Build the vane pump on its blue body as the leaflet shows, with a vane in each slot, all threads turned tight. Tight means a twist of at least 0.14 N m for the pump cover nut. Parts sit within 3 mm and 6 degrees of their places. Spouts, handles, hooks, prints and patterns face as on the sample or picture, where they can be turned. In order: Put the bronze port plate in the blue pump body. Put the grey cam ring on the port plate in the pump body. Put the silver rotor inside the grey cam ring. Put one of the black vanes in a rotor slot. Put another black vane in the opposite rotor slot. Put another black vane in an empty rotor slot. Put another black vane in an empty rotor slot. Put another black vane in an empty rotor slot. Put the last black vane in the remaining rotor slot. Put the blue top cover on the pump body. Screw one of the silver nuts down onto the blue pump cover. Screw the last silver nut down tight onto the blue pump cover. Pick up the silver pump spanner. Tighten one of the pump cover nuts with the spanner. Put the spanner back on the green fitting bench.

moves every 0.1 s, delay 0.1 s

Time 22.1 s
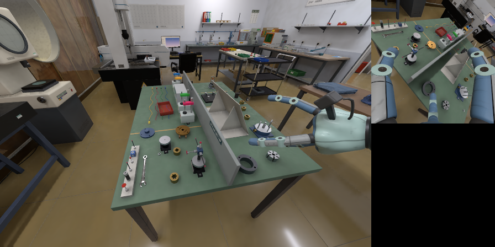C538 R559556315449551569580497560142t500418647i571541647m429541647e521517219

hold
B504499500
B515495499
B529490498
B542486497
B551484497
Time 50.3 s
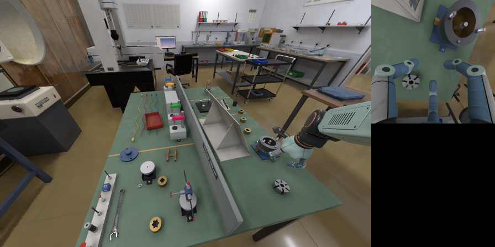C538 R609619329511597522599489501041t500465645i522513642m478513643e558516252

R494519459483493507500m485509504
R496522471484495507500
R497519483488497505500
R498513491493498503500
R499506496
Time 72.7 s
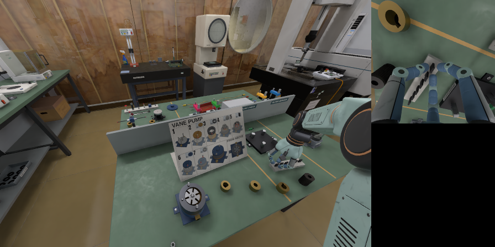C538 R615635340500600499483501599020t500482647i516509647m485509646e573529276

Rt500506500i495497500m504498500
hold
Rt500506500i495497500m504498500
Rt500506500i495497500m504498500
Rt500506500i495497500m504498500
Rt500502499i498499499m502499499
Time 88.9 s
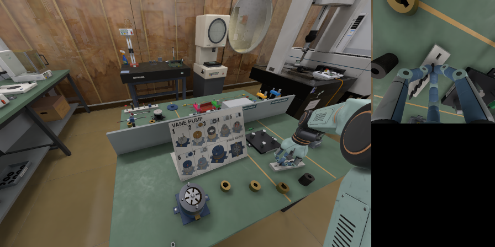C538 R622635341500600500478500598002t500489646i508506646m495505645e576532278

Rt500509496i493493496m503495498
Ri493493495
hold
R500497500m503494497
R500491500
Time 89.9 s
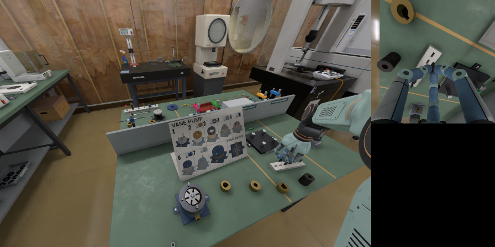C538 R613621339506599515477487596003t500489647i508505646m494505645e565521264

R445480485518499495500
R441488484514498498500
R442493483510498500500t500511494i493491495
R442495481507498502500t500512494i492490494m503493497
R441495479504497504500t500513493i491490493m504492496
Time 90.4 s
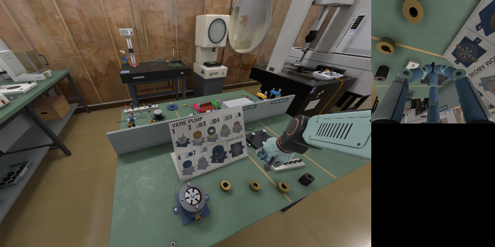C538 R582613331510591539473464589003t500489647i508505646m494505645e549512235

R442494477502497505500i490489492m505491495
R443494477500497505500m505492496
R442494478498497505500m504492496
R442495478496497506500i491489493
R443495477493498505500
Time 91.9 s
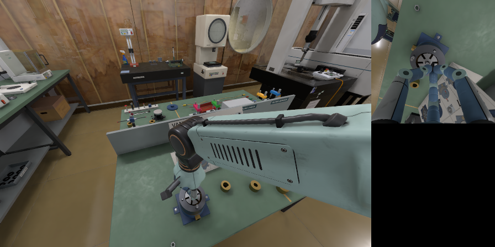C538 R502613300501600499468501595003t500489647i508505646m494504645e554513241

R496501499498500500500t501510495
R499500500t501510495
Rt501512494
hold
R501502499500499500500
R502505499499497500500
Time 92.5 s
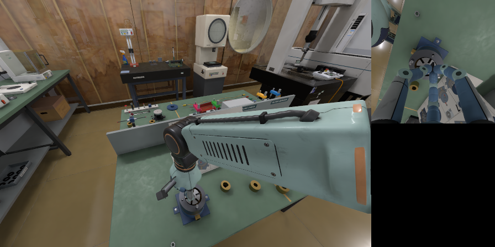C538 R501614300501600497468503595003t500489647i508505646m494504646e553513242

R502508498499496499500
R501510498499496499500
R501508498499497500500
R501505499
R500503500
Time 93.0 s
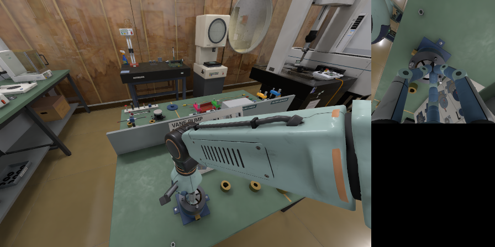C538 R501618299502600496462505592003t500489647i508505646m494504646e552514244

hold
hold
Rt501511495
hold
R500502500
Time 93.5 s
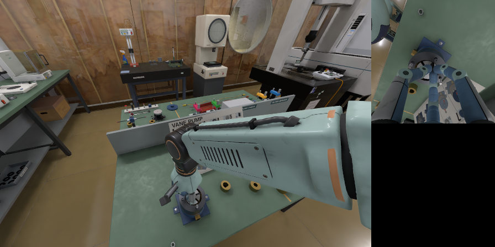C538 R501618299502600496462505592003t500489647i508505646m493504646e552514244

R500505500
R500507500
R500508500
R500506500
R500503500
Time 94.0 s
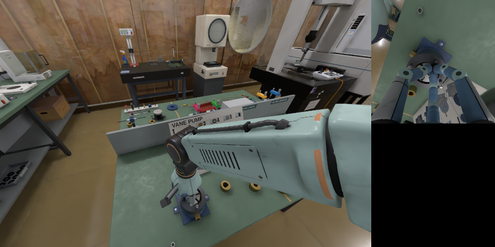C538 R501621299502600496462505592003t500489647i508505646m493504646e551514245

hold
hold
Rt500509496i496494497m500496499
Rt500503499i499498499m500499500
Rt500499500i501501500m499501500
Rt500497500i503502500m497502500
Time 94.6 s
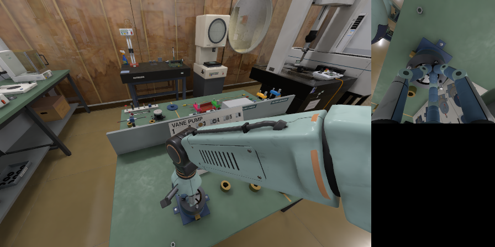C538 R501622299502600496462505592004t500488647i509505646m494505646e550514245

Rt500495500i504502500m495502500
Rt500496499i505502500m493503501
Rt500498499m495502501
hold
hold
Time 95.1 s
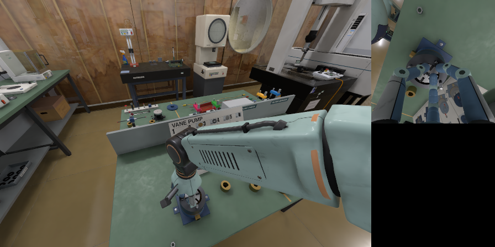C538 R501622299502600496462505592016t500483646i514508646m487508646e550514245

Rm499500500
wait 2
R500494500t500499500i501501500m498501500
R502488501501500500500
R508485503504500501500
R517485506508500502500
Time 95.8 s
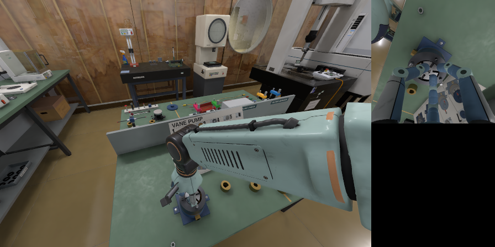C538 R503617299501600498462502593019t500482646i515509646m485509646e553513242

R531488510513501504500
R544491514517502504500
R552495518518503503500
R555499520517503502500
R556503522514503500500
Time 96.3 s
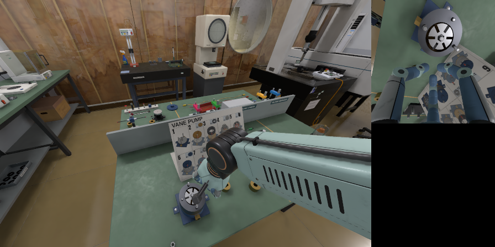C538 R526613308495596527466473590020t500482646i515509646m484509646e561512221

R558505522511504498500
R559506523509504496500
R558507523507504495500
R558507523504504495500
R558507523502504495500
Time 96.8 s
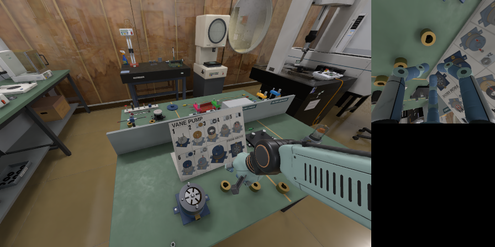C538 R558616321502591541470462587020t500482646i515509646m484509646e551512221

R559507524501504495500
R559506523500504495500
R560506522498504496500
R560505521495505497500
R560505520491505499500
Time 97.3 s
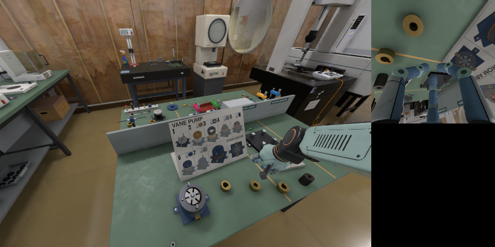C538 R591619332510592537475466591020t500482646i515509646m484509646e552513243

R560505520489504501500
R560507519485503503500
R557509517483503505500
R548511515484503506500
R538512512486503505500
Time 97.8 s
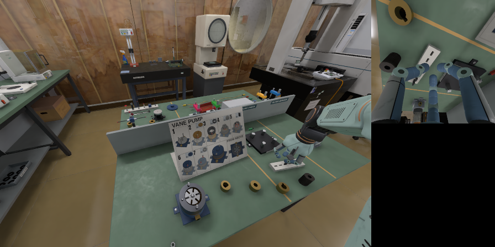C538 R621624340503599510482491598020t500482646i515509646m484509646e571525270

R525510507490502503500
R514507504494501502500
R506503502
hold
hold
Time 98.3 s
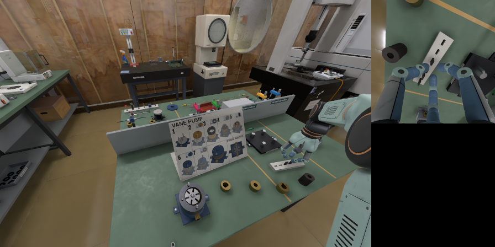C538 R629627342500600499484501599020t500482646i515509646m484509646e579533278

hold
R499505500
R499510500
R500513500
R500515500
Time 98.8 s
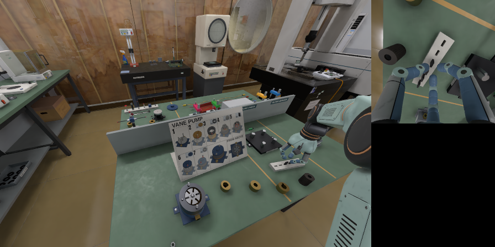C538 R629630342500600499484501599020t500482646i515509646m484509646e579533279

R500514500
R500510500
R500505500
hold
hold
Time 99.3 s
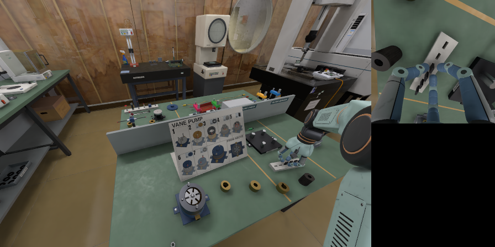C538 R629635342500600499484501599020t500482646i515509646m484509646e580534280

Rt500505500i496498500m504498500
hold
Rt500505500i496498500m504497500
Rt500505500i496497500m504497500
Rt500505500i496497500m504497500
Rt500501500i496497500m502499500
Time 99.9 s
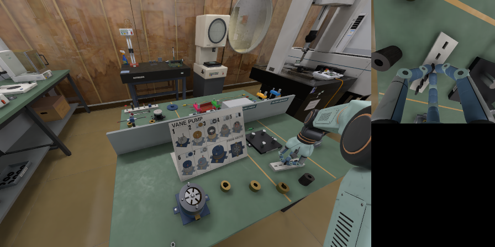C538 R629635342500600499484501599008t500489647i511506647m489506647e580534280

Rt500503498i496497497m505497497
Rt500508495i491494493m510494493
Rt500512493i487493491m514492491
Ri490493494m512492493
Rt500508496i498496498m506494496
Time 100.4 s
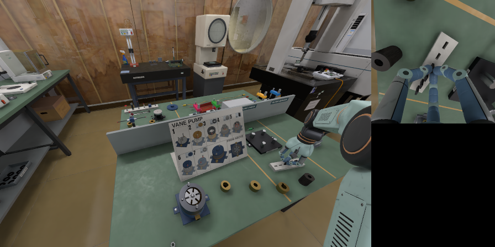C538 R629635342500600499484501599002t500490646i505505644m492506645e580534280

Ri499496499
Ri499495499m506493496
R500499500
R500494500
R499488500501501499500
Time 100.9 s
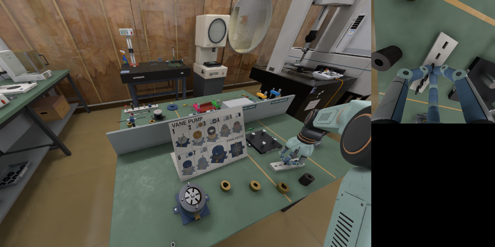C538 R629634342500600499484501599003t500489646i506505645m491506646e580534279

R494481498505504497500
R488475496510507496500
R478472494517512494500
R468474491521517494500t500509495i500495498m505492495
R457480488521520497500
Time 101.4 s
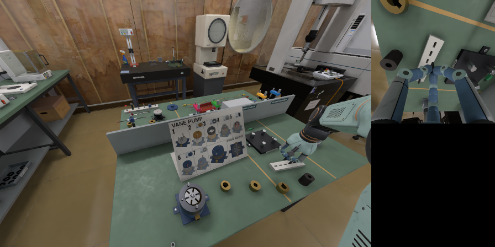C538 R620621340511597522501477597003t500489646i506505645m491505646e566521263

R449487486520522501500
R443493486516524506500
R440496484512523511500
R440498483509523515500t500511494i499494499m507491495
R441498482507523517500t500513493i498493498m508490494
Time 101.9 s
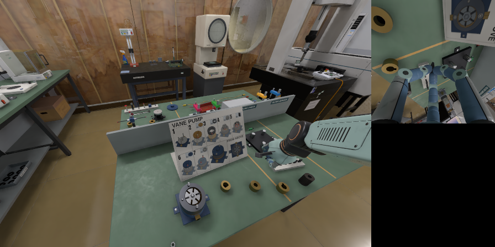C538 R589616333515589543545455577003t500489646i506505644m491505645e550513238

R441497480505523518500i497492497
R441496479502522520500t499512494
R442495479500522521500i498493498
R442495479498523520500m508490494
R441495478494523519500
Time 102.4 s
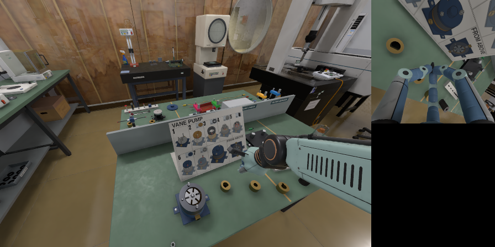C538 R556614322503590543586475545003t500489646i506504645m492505645e552512220

R442495479491524518500
R442495480488524515500
R443495480485524512500i499493498m508490494
R448498482482523508500
R455500485481520505500
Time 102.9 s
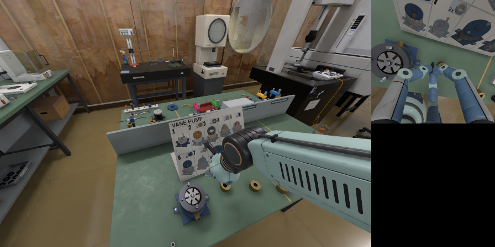C538 R525611311497597523600502504003t500489646i506504645m492505645e560512225

R462502488483517502500
R471504490486513501500t499513493i500493498m507489494
R479504493489509500500
R487503495493506500500t499511494i501495499m506491495
R494501498t499509495i502496500m504493496
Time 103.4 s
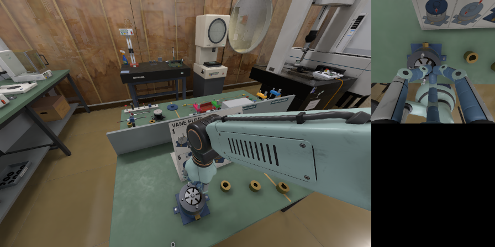C538 R510613305498600501598502480003t500489646i506504645m491504646e556513238

hold
R500500500499500500500t499511494
Rt499512494
hold
hold
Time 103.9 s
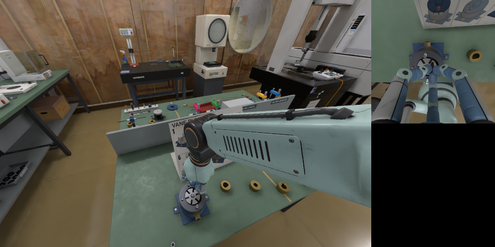C538 R510613305498600500598502479003t500489646i507504645m491505646e555513239

R499503500501502499500t499510494
R497507500502503497500
R496509500502503496500
R497509500502503497500
R498507500501502498500
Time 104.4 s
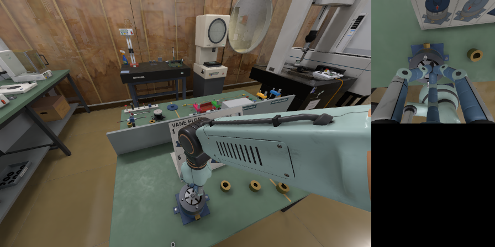C538 R509617305503600503597498475003t500489646i507504645m491504645e554513241

R500504500
R500502500t499511494
hold
hold
R500504500
R500507500
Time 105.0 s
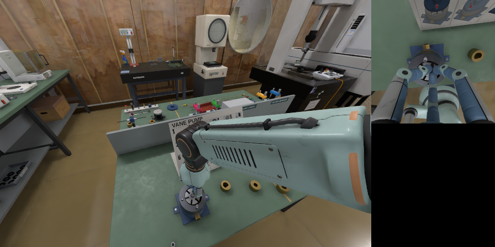C538 R509618305504600503597497474003t500489646i507504645m491504645e553513242

R500508500
R500508500
R500505500
hold
R500500500
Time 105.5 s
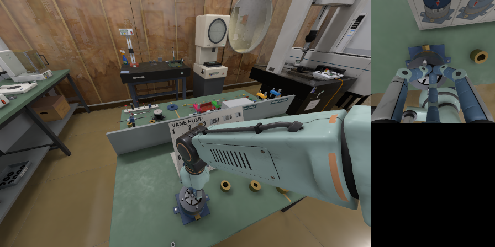C538 R509622305504600503597497474003t500489646i507504645m491504645e552513243

hold
Rt500508496i501497499m503495497
Rt500503499i500499500m501498499
Rt500499500i501501500m499500500
Rt500497500i503501500m497501500
Rt500497499i504501500m497501500
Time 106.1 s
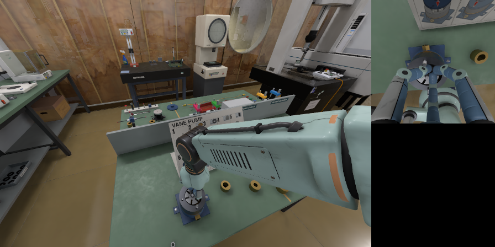C538 R509622305504600503597497474006t500487647i507505645m490505646e552513243

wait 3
Rt500499501
hold
Rt500499501
hold
Rt500499500
hold
R501499499499500498500
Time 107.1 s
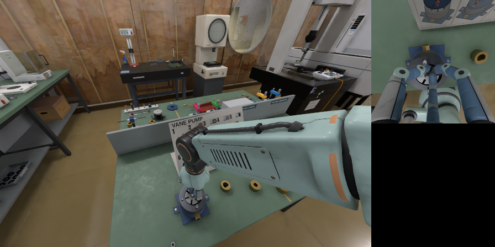C538 R509622305504600503597497474012t500484646i510506645m488506646e552513243

R502498498498499496500
R503497497497497494500t500501500i501501500
R505497495496497492500i502502501m499501500
R504497495496497493500t500500501i503502501
R503498498497498495500t500499500i503501501m498502501
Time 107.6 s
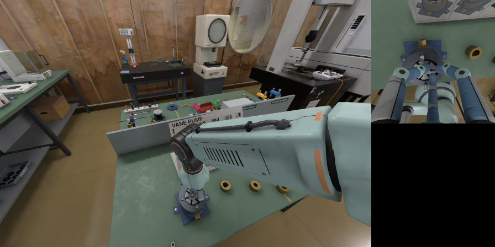C538 R511620302515599498597485479013t500484646i512507645m487507646e550514246

R501499499498499497500i502501501
hold
hold
hold
R500502500
R500504500
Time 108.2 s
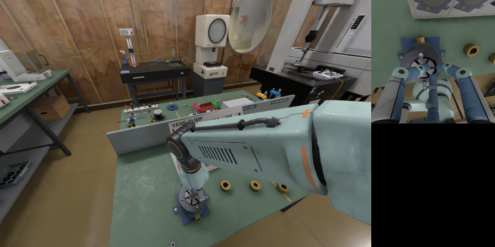C538 R511620302517598496596482480017t500483646i514508646m486508646e549514247

R500505500
R500504500
hold
Rt500500501
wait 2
Rt500499501
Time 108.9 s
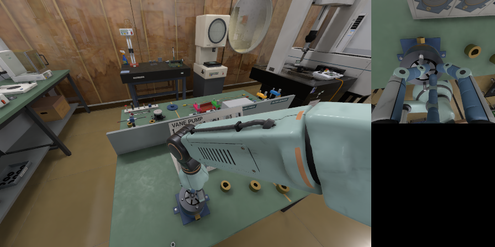C538 R511621302517598496596483480016t500485646i514508646m486508646e549514247

R501502500
R501502501
R501501502
R501500502t500497501
R501498501
R500495501
R500492500t500500499
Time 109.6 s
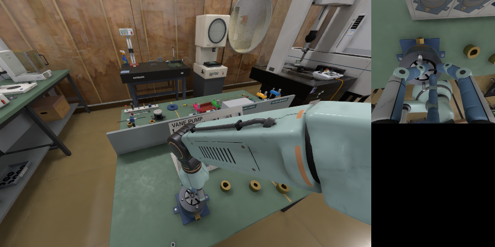C538 R512620303517598496596482480017t500482647i514508646m486508646e549514247

R500494500t500501499
hold
hold
hold
R500503499
R500506498
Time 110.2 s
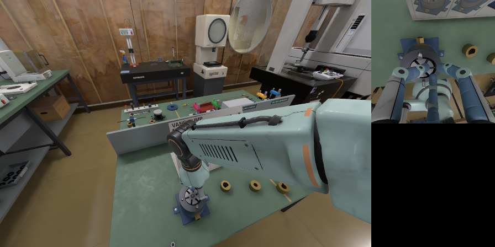C538 R512619303517598496596482480017t500483646i514508646m486508646e550514247

R500506498
R500505499
R500504499
hold
hold
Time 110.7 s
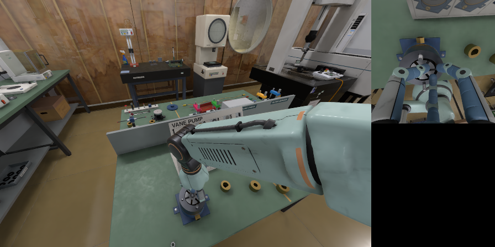C538 R511621302517598496596482480016t500484646i514508646m486508646e549514247

hold
R501501501t500499501
hold
R500501502
Rt500499501
R501501501
R501501501
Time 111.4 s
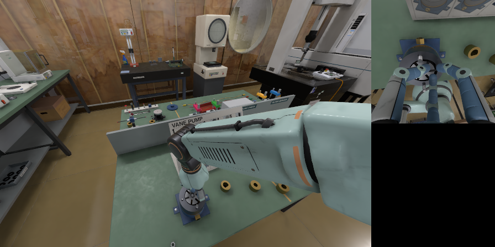C538 R512621303517598496596482480016t500485646i514508646m486508646e549514247

Rt500498501
Rt500497501
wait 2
R500495500t500495502i502501500m498501500
R502488501500500500500
R507486502504497503500t500499500m499501500
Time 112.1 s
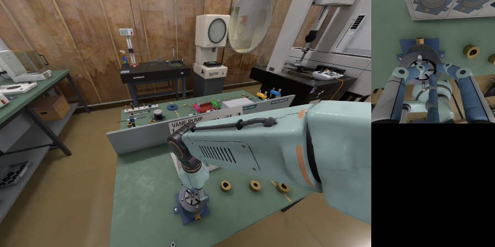C538 R512619303517598496596482480020t500480648i515509646m485509646e550514246

R515488504508493505500t500501499
R526493507512488507500t500502499
R534499512516484508500
R544502515518480505500
R552503518518477501500
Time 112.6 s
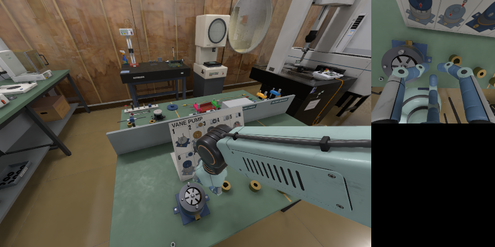C538 R527616309503597522600496503020t500482647i516509646m485509646e560512227

R557504520515475496500
R559505522512475490500
R560506523509476486500
R561507524506476483500
R560507523503477482500
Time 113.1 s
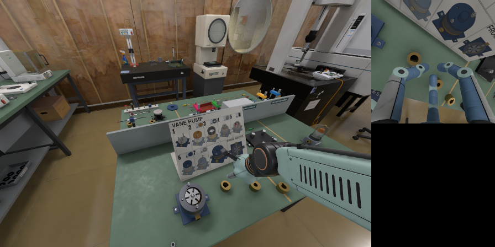C538 R559619321503591542586476546020t500482647i516509646m485509646e551512223

R561506523501477481500
R562505523499477481500
R561504522497477481500
R561503521494477482500
R562501519491476484500
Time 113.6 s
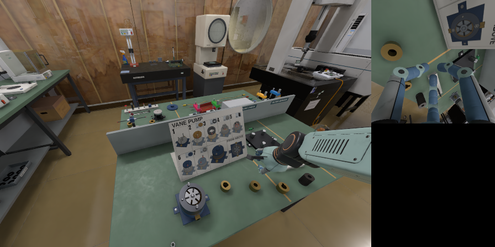C538 R593621333514590542546457577020t500482647i516509646m485509646e552513243

R563500519487475487500
R561501518484475491500
R555503517481476497500
R550505516479477501500
R543508513480481504500
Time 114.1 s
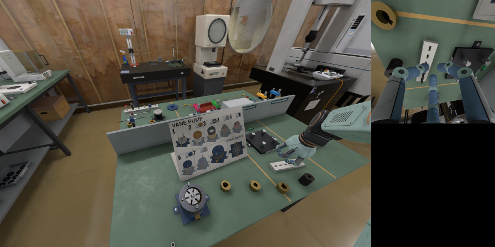C538 R624622341508598518499482598020t500482647i516509646m485509646e570523267

R534511510483485505500
R523510507489490504500
R513508505494494502500
R505504502497497501500
R501501500
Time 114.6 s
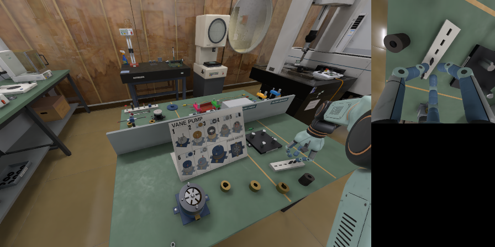C538 R635627343500600499482501598020t500482647i516509646m485509646e583536280

hold
hold
R500505500
R500510500
R501513500500501500500
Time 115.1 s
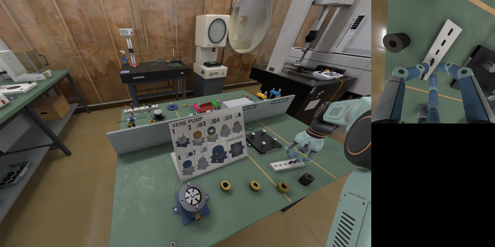C538 R636629343500600499482501598020t500482647i516509646m485509646e583536280

R500514500
R500513500
R500510500
R500506500
hold
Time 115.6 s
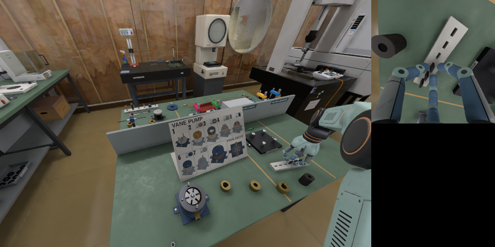C538 R636635343500600499483501599020t500482647i516509646m485509646e584538282

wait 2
Rt500506500i496498500m504497500
hold
Rt500506500i496498500m504497500
Rt500506500i496498500m504498500
Rt500506500i496498500m504498500
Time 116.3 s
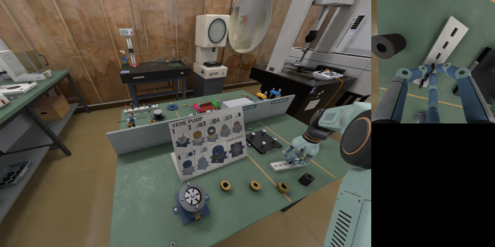C538 R636635343500600499483501599010t500488647i512507646m488506647e584538282

Rt500501500i500499500m501500500
Rt500504497i495496497m506496496
Rt500509494i490493493m511493493
Rt500512493i486492491m514491491
Rm512492492
